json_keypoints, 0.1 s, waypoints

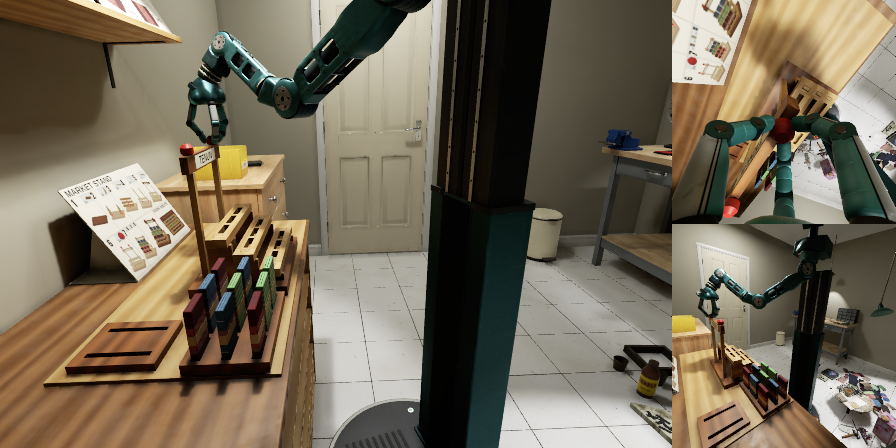R 455 -423 369, 0 0 -100, -97 26 0, 24, tips 0 -21 151, 16 9 150, -18 11 151. Base. Camera 418 712 472, -25 -91 -32, -96 28 -3
{"arm": {"points": [454.7, -422.5, 488.8, 476.5, -428.5, 368.9, 433.9, -416.9, 368.7], "thumb": [0.0, -21.4, 150.8], "index": [15.9, 9.2, 150.4], "middle": [-18.4, 10.6, 150.5]}, "base": [0.0, 0.0, 0.000]}

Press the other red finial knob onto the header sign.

{"arm": {"points": [455.2, -422.2, 488.7, 469.2, -426.2, 368.7, 440.5, -418.8, 368.7], "thumb": [0.0, -8.1, 144.9], "index": [7.8, 3.1, 146.4], "middle": [-4.6, -2.2, 142.0]}}
